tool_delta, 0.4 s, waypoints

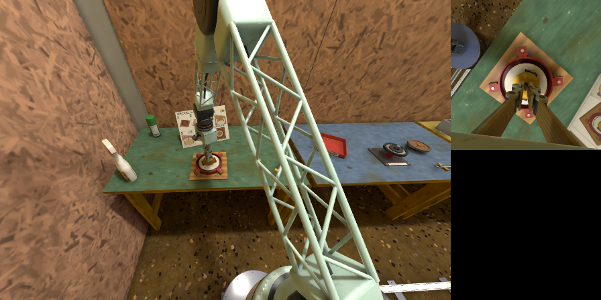R -110 710 679, 0 100 0, -56 0 83, 10. Camera 794, 0 69 73, 100 0 0

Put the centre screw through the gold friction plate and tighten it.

R499500500500500578490
